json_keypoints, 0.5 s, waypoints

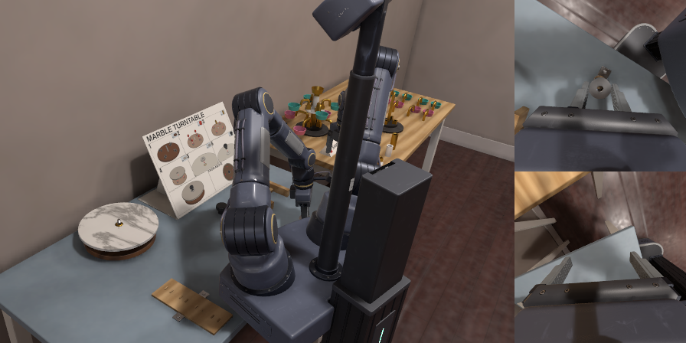R 346 -515 142, 0 1 -100, -99 11 0, 110. L 245 -234 46, -14 -11 -98, -61 79 0, 41. Base. Camera -565 805 963, 62 -61 -50, -67 -74 7
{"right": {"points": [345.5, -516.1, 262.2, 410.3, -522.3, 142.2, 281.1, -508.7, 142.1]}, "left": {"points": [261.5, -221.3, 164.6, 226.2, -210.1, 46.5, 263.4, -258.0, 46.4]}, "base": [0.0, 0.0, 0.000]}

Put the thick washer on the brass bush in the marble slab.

{"right": {"points": [345.5, -516.0, 262.3, 410.3, -522.2, 142.3, 281.0, -508.6, 142.2]}, "left": {"points": [342.6, -66.6, 218.4, 325.0, -82.3, 100.3, 345.0, -89.6, 100.2]}, "base": [0.0, -0.2, 0.000]}
